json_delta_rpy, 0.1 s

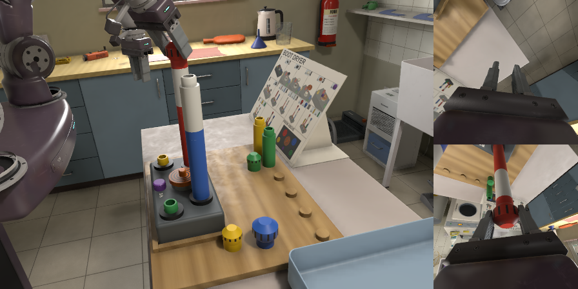R 408 74 389, 41 31 -86, -60 80 1, 52. L 318 399 252, 0 0 -100, -64 77 0, 30. Base. Camera 333 -693 538, 17 87 -46, 97 -23 -7

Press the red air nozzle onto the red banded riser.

{"right": {"grip": 0.45}}
